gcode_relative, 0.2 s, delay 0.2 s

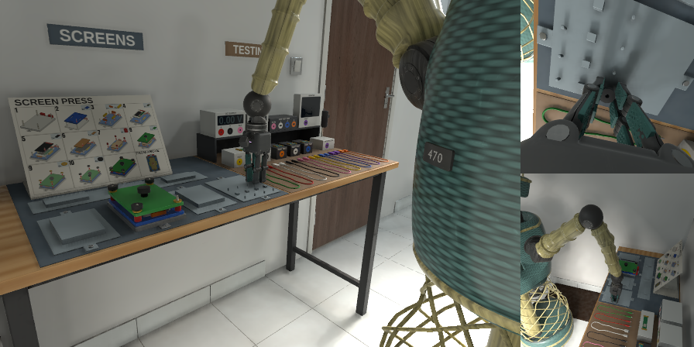R 388 -620 26, 0 0 -100, 58 -81 -1, 21. Base. Camera 487 412 349, -10 -95 -29, -99 10 3

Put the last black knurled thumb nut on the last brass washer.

G91 G1 X30.4 Y36.0 Z10.7 A0.1 B0.3 C15.0 S0.0
